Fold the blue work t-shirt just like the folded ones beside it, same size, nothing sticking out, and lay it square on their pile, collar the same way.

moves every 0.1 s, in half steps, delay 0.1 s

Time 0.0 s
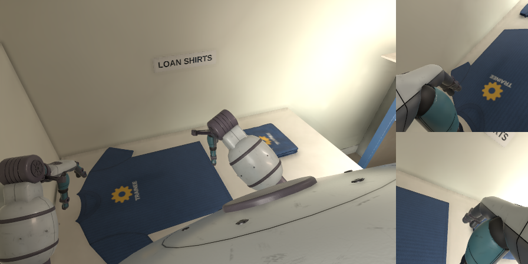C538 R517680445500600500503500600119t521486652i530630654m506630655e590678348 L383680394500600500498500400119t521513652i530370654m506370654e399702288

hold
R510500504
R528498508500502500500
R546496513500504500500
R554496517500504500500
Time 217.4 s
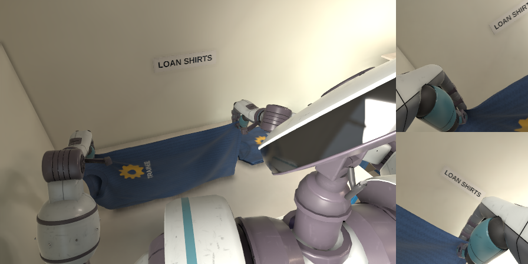C538 R540650451486590541470457585000t520551651i525571654m505570653e667644396 L404649404486590541530543415000t520447651i525428654m505433653e426702293

R513538466494500498500 L511538466494500498500
R513542464494500498500 L511540464492500498500
R513540466494500498500 L511540464492500498500
R513540466492500496500 L511540466494500498500e533518463
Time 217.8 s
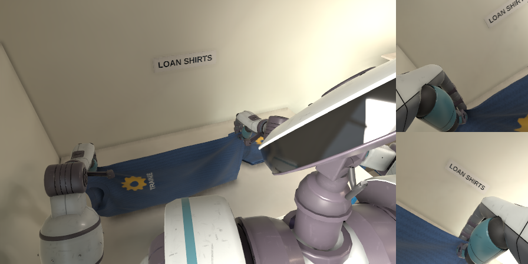C538 R543658443487592537470461587000t520551651i525571654m505570653e670647392 L406657397487592537530539413000t520447651i525428654m505433653e431705284

R511540466492500496500 L511540466494500498500
R512540468494500498500e514508484 L511538466494500498500
R512538468494500498500 L512536468494500498500
R510532472 L510532472494500498500
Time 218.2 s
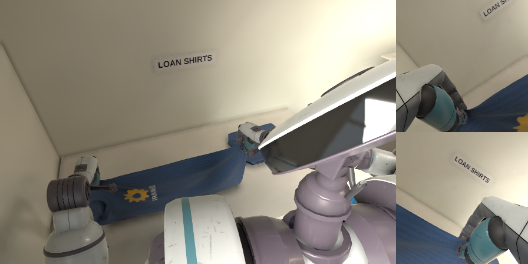C538 R546667436489594533469465589000t520551651i525571654m505570653e673650388 L409666389488594533531535412000t520447651i525428654m505433653e439709275

R508528474496500498500 L510530474494500498500
R508526478496500498500 L508526478494500498500
R508522484496500498500 L506520482
R504512490 L502510490
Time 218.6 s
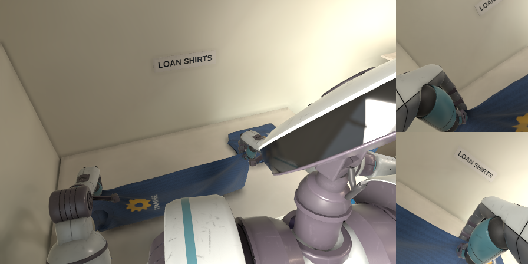C538 R548673430490595530469468589000t520551651i525571654m505570653e675652385 L411672384489595530531531410000t520447651i525428654m505433653e444710268

hold
R500500500 L500500500
hold
hold
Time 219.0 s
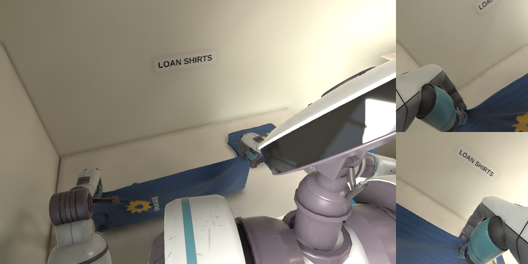C538 R548674430490595529469469590000t520551651i525571654m505570653e676653384 L411673383489595529531531410000t520447651i525428654m505433653e445710266

hold
hold
hold
hold
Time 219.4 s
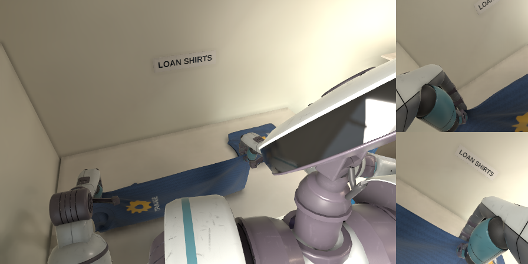C538 R548674430490595529469469590000t520551651i525571654m505570653e676653384 L411673383489595529531531410000t520447651i525428654m505433653e445710266

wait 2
L500500500
hold
R500500500498500500500 L500500500498500498500
R500502502494500498500 L500502500494500498500
R500504502492500498500 L498504502492500498500
R500504502492500496500 L498506502490500496500
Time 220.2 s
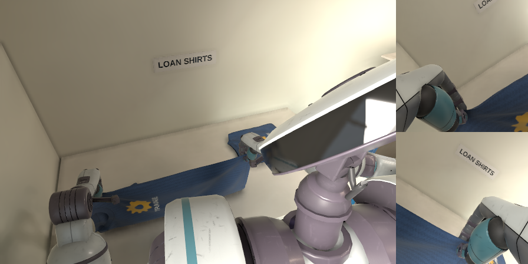C538 R548674430490596527468471590000t520551651i525571654m505570653e676653384 L411673383490596527531529410000t520447651i525428654m505433653e444710267

R500506502490500496500 L500506502490500496500
R498506502490500496500 L500506502490498496500
R500508502490500496500 L500508502490498496500
R500508502488500496500e494488512 L500508502488500496500
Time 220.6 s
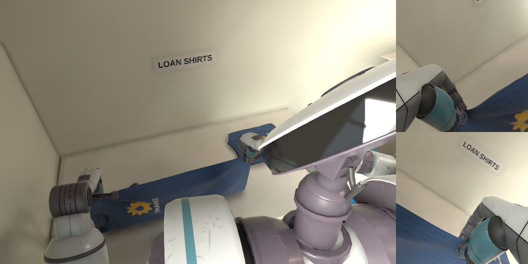C538 R548676430493598521468478592000t520551651i525571654m505570653e674652386 L411675383492598520533522408000t520447651i525428654m505433653e439708269

R500510504486500496500 L500510502486500494500
R500512504486500496500 L498512504486500494500
R500514504488500494500 L498516504488500494500
R498514504488500496500t506532485 L498516504488500496500
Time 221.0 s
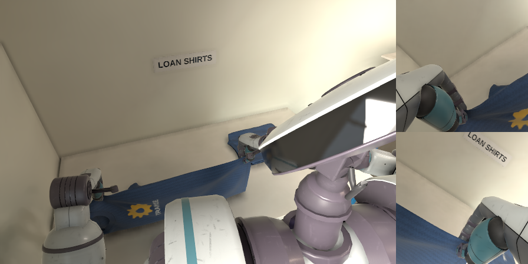C538 R548678430496599511467488594000t520551651i525571654m505569653e673650388 L411677383496599511533512406000t520447651i525428654m505433653e434705272

R496516506488500496500 L496516506488500496500
R496522514490500496500i504476490 L494520512490500496500
R492526522492500496500 L492526520492500496500
R490530530492500498500 L490528528492500498500
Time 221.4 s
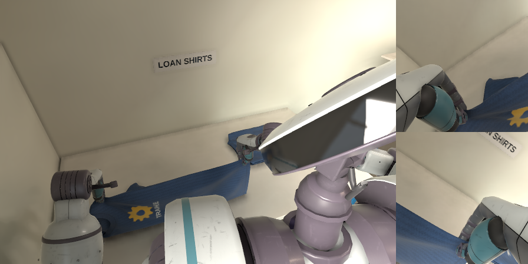C538 R547682431499600503467497594000t520551651i525571654m505569653e670651390 L411681384499600503534503406000t520447651i525428654m505433653e430703274

R487530536492500498500m501489495 L489530536492500498500
R487534540492500496500 L487534542492500496500
R485536544490500496500 L485536544490500496500e491496536
R483536546490500498500 L483536546490500498500e491496540
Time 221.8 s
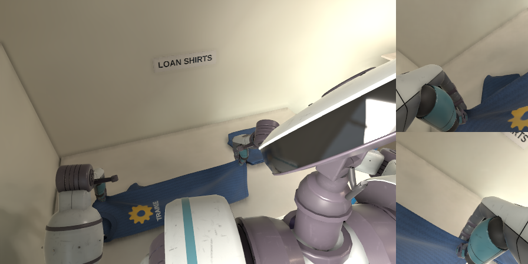C538 R545688437501600497467503594000t520550651i525570654m505569653e665653393 L409687390501600497534497406000t520447651i525429654m505433653e427702280

R483534546492500498500 L483536546492500498500e489494536
R485538544492500496500 L485538542492500496500e489496534
R487534542492500496500 L485534540492500496500t506468484
R487532540494500498500e474502514 L487534540494500498500
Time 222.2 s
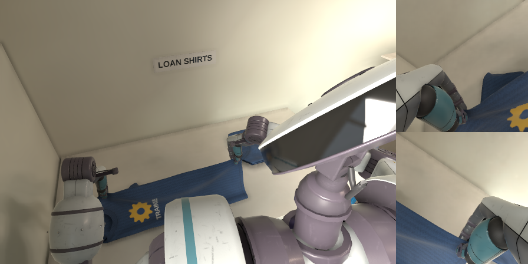C538 R542697448504599489467512594000t520550652i525570654m505569653e659655396 L405696401504599488533488407000t520447651i525429654m505433653e425701288

R487530540494500498500 L487532540494500498500
R487532538494500498500 L487532538494500498500
R487534538494502498500 L487532536494500498500
R487532538494502498500 L487532538494500498500
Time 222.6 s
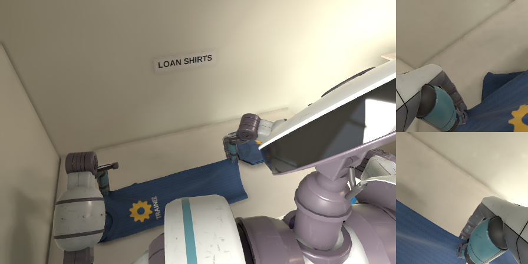C538 R539704456506598483467518593000t520550652i525570654m505569653e652656400 L402703409507598482533481407000t520447651i525429654m505433653e423699296

R487530540494500498500 L487532538494500498500
R487532538494500498500 L487532538494500498500
R487532538494500498500 L487530538494500498500
R487530536494500498500 L487530536494500498500
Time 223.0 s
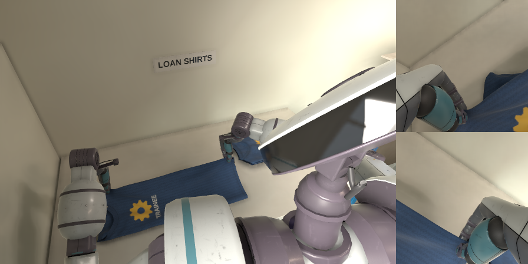C538 R536712464508597477468524592000t520550652i525570654m505569653e644658402 L399711417509597477532475409000t520447651i525429654m505433653e422698304

R489530536494500498500e464498515 L487532536492500498500
R487530536492500498500 L487532536492500498500
R489528536492500496500 L489528534494500498500
R489530534494500496500 L489528534494500498500
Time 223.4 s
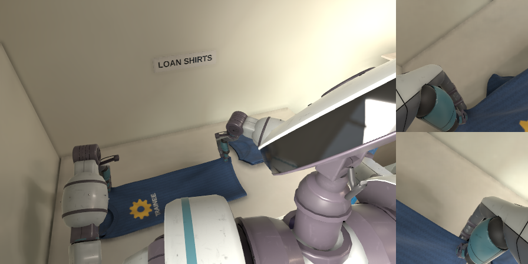C538 R533718472509595471468530590000t520550652i525570654m505569653e636658405 L397717425511595471532469410000t520447651i525429654m505433653e422696313

R489528534494500498500 L488528532494500498500
R489524534494500498500 L488526532494500498500
R488524532494500498500t506533484 L488524532494500498500
R488522530496500498500 L488522532494500498500
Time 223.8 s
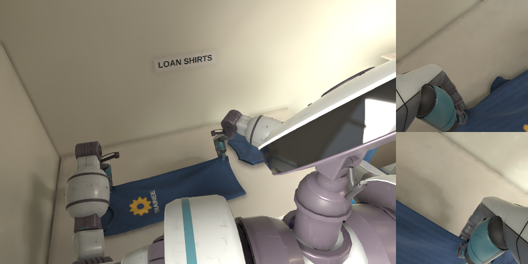C538 R531724479512593465469537588000t520550652i525570654m505569653e626658408 L394723432513593466531463412000t520447651i525429654m505433653e422693322

R490522530496500498500 L488522530494500500500
R490520528496500498500 L490520528496500500500
R490518526496500498500 L490518526496500498500
R490516526498500498500 L490516526496500498500
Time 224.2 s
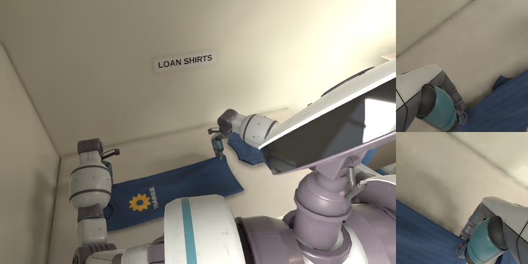C538 R528729485513591461469541586000t520550652i525570654m505569653e617658410 L392728438514591461531459414000t520447651i525429654m505433653e423690330

R490514526498500498500i504476490 L490514526496500500500
R492514524498502498500 L492514522
R492514522498500498500 L492514520498500500500
R492512520498500498500i502476489m501489495 L492512520498500500500
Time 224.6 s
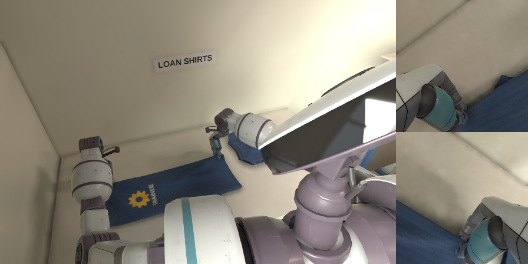C538 R527732491514590458470544585000t521550652i527569654m505568653e608657411 L390731444515590458530456416000t520447651i525429654m505433653e424687337

R494508516498500500500 L494508516498500500500
L498504508
Rt505534484
hold
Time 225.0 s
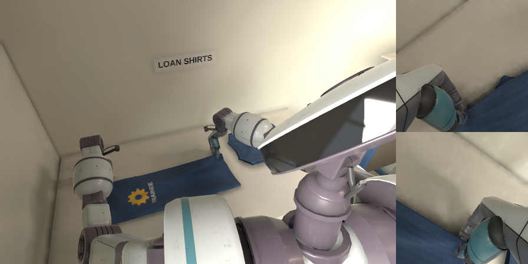C538 R525734494515589456470546584000t521550652i526569654m505568653e602656412 L389733447515589456530454416000t520447651i525429654m505433653e424685342

hold
hold
hold
L500502502
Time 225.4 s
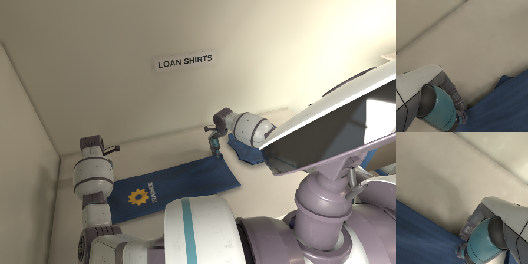C538 R526734494515589457470546584000t521550652i526569654m505568653e603656412 L389733447515589457530454416000t520447651i525429654m505433653e424685342

hold
hold
hold
R498496502502500500500 L498496502
R498490504 L498490504502500500500
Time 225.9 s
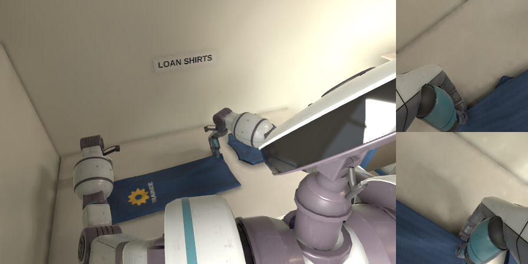C538 R526734494515589457470545584000t521550652i526569654m505568653e603656412 L389733447515589457530454416000t520447651i525429654m505433653e424685342

R498486506504500500500 L496484506504500500500
R498484508504500502500e508488506 L496484506504502502500
R496484508504500502500 L496484508506502502500
R494482510506500502500 L496482510506500502500
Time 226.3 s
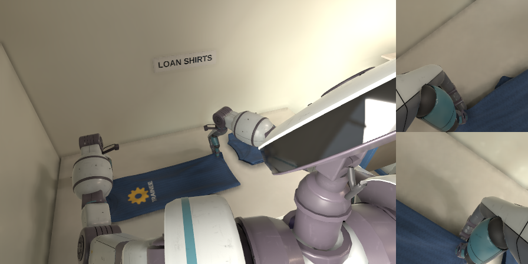C538 R525732495514590459470543585000t521550652i526569654m505568653e604655413 L388731448514590459530456415000t520447651i525429654m505433653e424685342

R494486510506500502500 L496484510506500502500
R496486512506500502500 L496484512506500502500
R496488514508500502500 L494486512506500502500
R496490514508500502500 L494488514508500502500
